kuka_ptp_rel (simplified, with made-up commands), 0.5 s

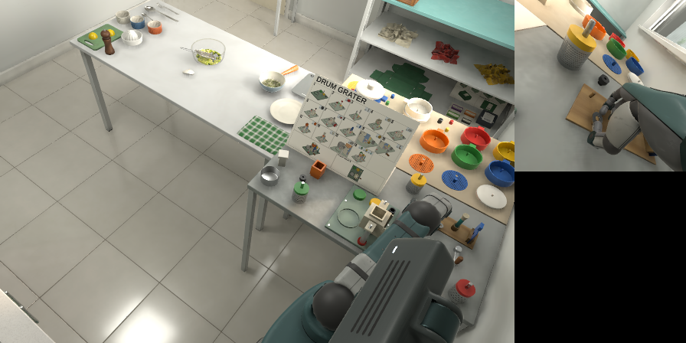R joints 92 72 61 10 0, 45 -730 860, 0 0 -100, -4 -100 0, 8, tips 18 30 106, 18 63 108, 6 44 66. Torso joints 734. Base. Camera 3 425 2150, 41 -48 -78, -69 -72 7

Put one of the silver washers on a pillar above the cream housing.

PTP_REL {A1 -0.25, A2 -5.44, A3 4.65, A4 0.75, A5 0.01}
GRIP(0.0)
SET_middle({middle_x 0.0, middle_y 1.0, middle_z -2.2})
